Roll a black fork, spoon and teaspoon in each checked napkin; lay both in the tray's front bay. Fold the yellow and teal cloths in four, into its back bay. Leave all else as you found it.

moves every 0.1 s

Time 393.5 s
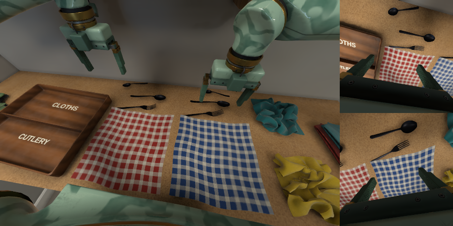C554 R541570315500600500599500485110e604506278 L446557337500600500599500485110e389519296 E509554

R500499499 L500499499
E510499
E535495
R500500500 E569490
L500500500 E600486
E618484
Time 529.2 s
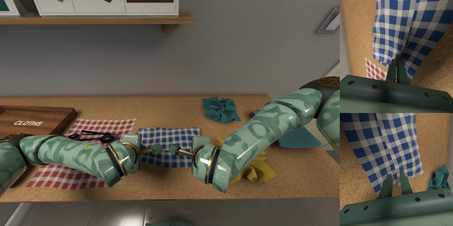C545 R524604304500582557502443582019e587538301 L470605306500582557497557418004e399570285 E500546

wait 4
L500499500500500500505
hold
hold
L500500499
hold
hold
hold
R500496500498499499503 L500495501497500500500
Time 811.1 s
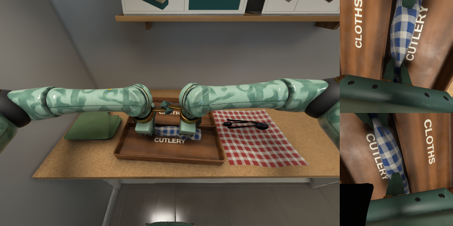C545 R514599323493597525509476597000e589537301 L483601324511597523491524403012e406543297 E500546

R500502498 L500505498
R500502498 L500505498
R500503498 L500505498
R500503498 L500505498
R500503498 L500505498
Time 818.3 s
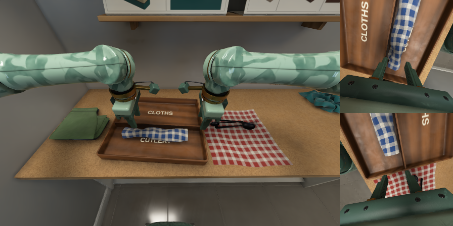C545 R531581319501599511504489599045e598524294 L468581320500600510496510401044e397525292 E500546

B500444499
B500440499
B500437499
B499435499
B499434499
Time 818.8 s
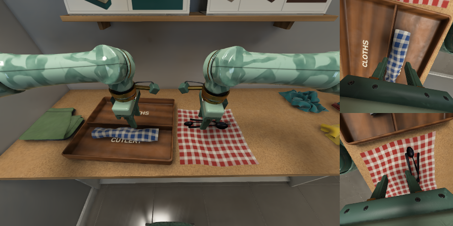C545 R531581319500599511504489599045e597524294 L468581320500600510496510401044e396525292 E500546

B499436499
B500439499
B500443499
B500448499
B500454499
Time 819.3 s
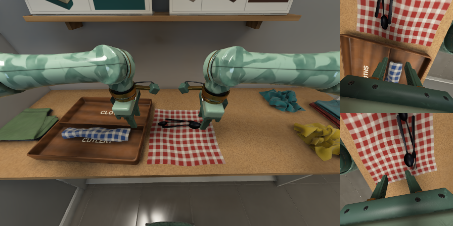C545 R531581319500599511504489599045e598524294 L468581321500599510496510401044e397525292 E500546

B500462499
B499470499
B499480500
B500489500
hold
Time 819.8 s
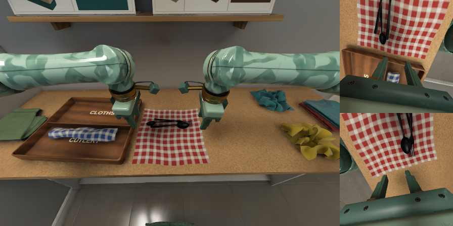C545 R531581319500599511504489599045e600524294 L468581321499599510496510401044e399525293 E500546

hold
hold
R500499499 L500499499
hold
hold
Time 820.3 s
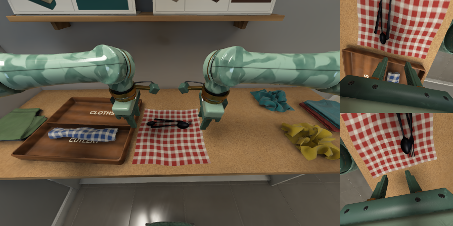C545 R531581319500599511504489599045e600524294 L468581321500599510496510401044e399525292 E500546

R500500506500505501500 L500500505500495499500
R501500512500509501497 L501500511500489499497
R502501516500512501500 L502501515501486499500
R502501518501513502500 L502501516501486498500
R501502518501514502500 L501501516501485498500
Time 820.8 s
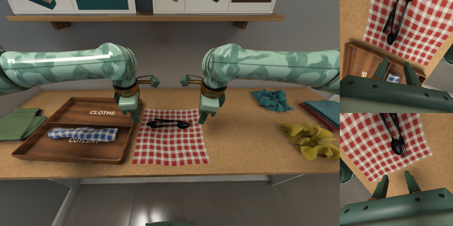C545 R531581327500599511522489597042e599524295 L469581327500599510516510402041e401525293 E500546

R501502518500514502500 L501501516501484498500
R501503519500514502500 L502502517501483498500
R501503520501515502497 L501503518501482498500
R501503520501516502500 L501503519501482498497
R501504519501517502500 L501504519501482498500
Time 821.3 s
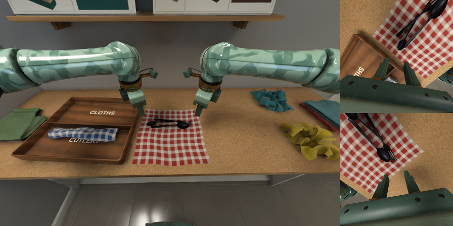C545 R532583337500599511548490587039e596525296 L469583337500599511547510412038e405525296 E500546

R502505519500517502500 L501504519501481497500
R502505520500517502500 L502505518501480497500
R501505520501517502500 L502505518501480498500
R501505519501518502497 L501505519501481498500
R501505518501519503497 L501505518501481497500
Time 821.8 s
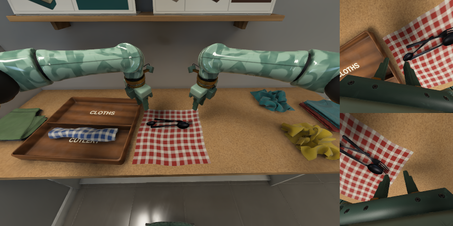C545 R532586346500599512571491570036e592526299 L470586346500599512572509432038e410525298 E500546

R501506518501519503500 L501506517501480497497
R501507517501519503500 L501507517501481497500
R501508516500519503500 L501508517501481498500
R501509515500518502500 L501508516501482498500
R501509515501518502500 L501508515501482497500
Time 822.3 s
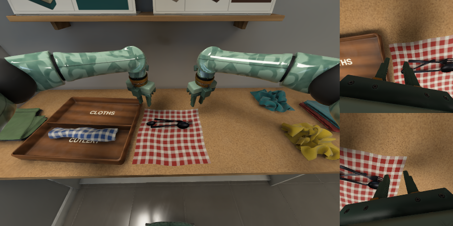C545 R533591356500599513592495538036e587528301 L470591356500599513593505464035e416527300 E500546

R500509514501517502500 L500509514501483497500
R500509513501516502500 L500509513501484498500
R500509512500516502500 L501509513501485498500
R501509511500515502500 L501508512501485498500
R501508510501514502500 L501508511500486498500
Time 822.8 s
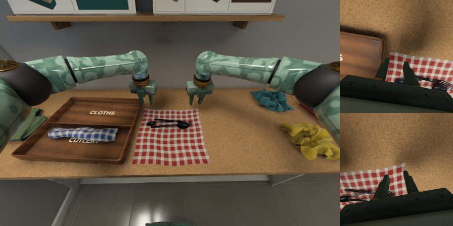C545 R533596363500599513599498510036e582531303 L471596363500599514600501492035e421530302 E500546

R500507508501512502500 L500507509500488498500
R500504505500507501500 L500504505501493499500
R500501502500503501500 L500501501501497500500
hold
hold
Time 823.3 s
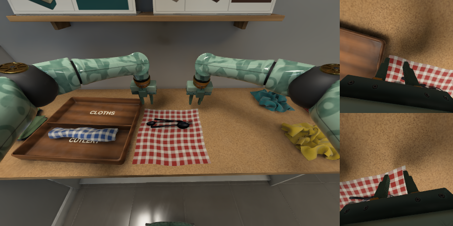C545 R533597365500599514600500500036e581532303 L471597365500599514600500501035e424532303 E500546

R500499499 L500499500
hold
R500500499500499499500 L500500500500501500500
R502506501499495499500 L500506500498504500500
R504513502497492499500 L500513500497507500500
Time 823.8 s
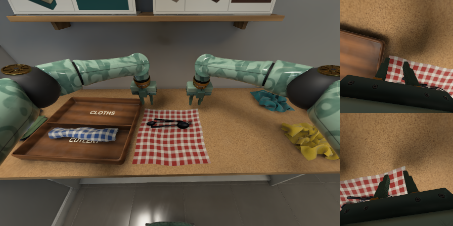C545 R534599365500599513600499505036e580533304 L470599365500599512600500497035e424533303 E500546

R504517502497491499500 L501517500497508501500
R504517501497491499500 L501517500497507501500
R503516500 L500516499498505501500
R501516499500498499500 L500516499
R500510499 L500510499
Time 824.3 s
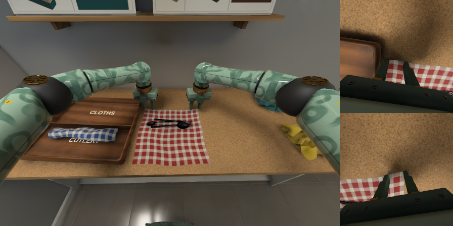C545 R535608366501600509599498515036e578539304 L471608365500600508599501488035e427539304 E500546

hold
hold
hold
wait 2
R500500500 L500500500
R500502500 L500501500
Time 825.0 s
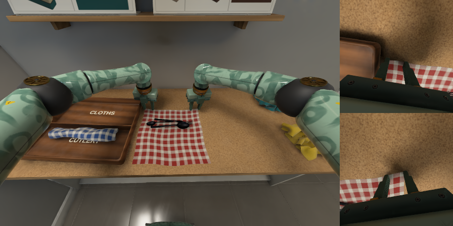C545 R535608366501600509599498515036e578540304 L471608365500600509599501488035e427539304 E500546

R500503500 L500502500
R500502500 L500502499
R500502499500500500497 L500502499
R500503499500500500494 L500502500500500500494
R499502500 L501501500
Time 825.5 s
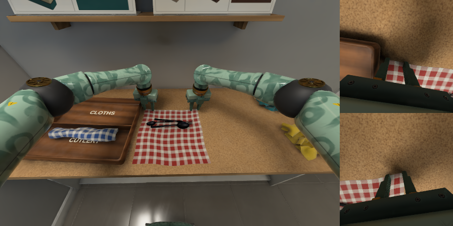C545 R535609366500600509599498515030e578540304 L471610365500600509599501488029e428540304 E500546

R499502500500500500494 L501501500500500500494
R499503500 L502502500
R499503499500500500496 L502502500500500500497
R498503499
R498503499500500500495 L501502500500500500495
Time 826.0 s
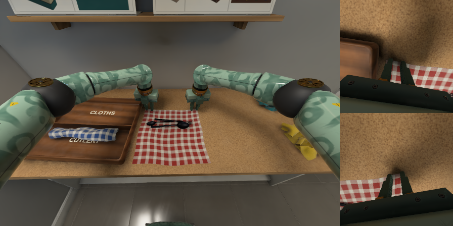C545 R534609366500600509599498515021e577540304 L472610365500600509599501488020e429541304 E500546

R497503499 L502502500
R498503499499500500496 L502502500500499500496
R497502499 L502502500
R498503499500500500496 L502502500500500500497
R497503499 L503502500
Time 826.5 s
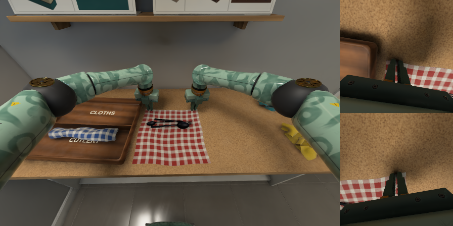C545 R533609366500600509599498515007e576540304 L472610365500600508599501489007e429541304 E500546

R498503500500500500497 L502502500500500500497
R497502500 L503502500
R498503500 L502502500
R498503500
R497502499 L503502500
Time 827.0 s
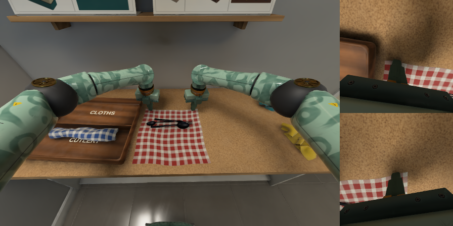C545 R533609366501600509599498515000e576540305 L473610365500600508599501489000e430541304 E500546

hold
R498503500
hold
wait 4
R499497499500500501506 L501496499500501500506
R499491498500499501508 L500491498500503500508
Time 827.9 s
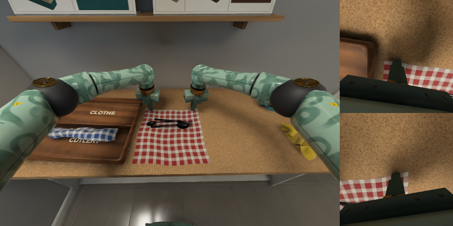C545 R532609366500600509599498516002e576540304 L474609365500600508599501488000e430540304 E500546

R500488498500498501500 L499487498501504500500
R501488497500497500504 L499487497501505500504
R502492497500492500500 L499491497500509500500
R502495498500487499505 L499495497499513501505
R502496497499485499500 L498496497499516501500
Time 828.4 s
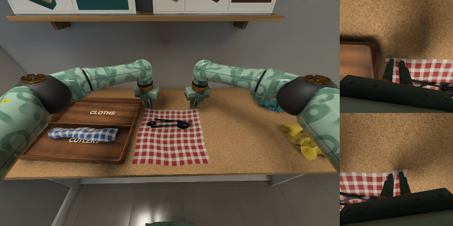C545 R533604365499600509596498527015e578538304 L473604364500600509597502474015e427538304 E500546

R502496496499484499504 L498496496499516501504
R502496496500483499500 L497496496499517501500
R503497497500482498505 L498497496499518502505
R503497497500482498500 L497497497500518502500
R503497497499481499505 L497498497500518501505
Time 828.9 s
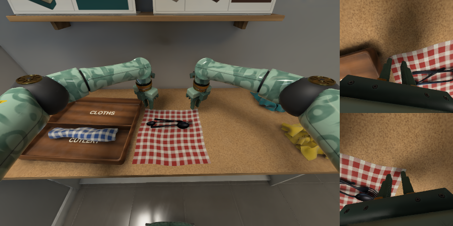C545 R534603363499600507583497555024e580539303 L472603362500600507584504446024e425538303 E500546

R503498497499481499500 L497498496499519501500
R502498497500481498505 L498498496499519502505
R502499497500481498500 L498498497499519502500
R502499496499481499500 L498499497499519501500
R502500497499481499500 L497500497499519501500
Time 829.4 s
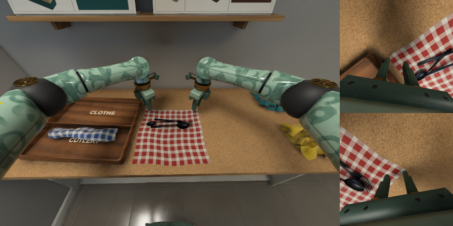C545 R535602362499600505559496581034e582540303 L471602361500600505560504420034e424540303 E500546

R502500497499481499504 L498500497499518501504
R502500497499481499500 L498500497499518501500
R502500497499482500500 L498501497499517500500e498500500
R502501498499482499500 L498501497499517500500
R501502498500482499504e500500500 L499501497499517501504
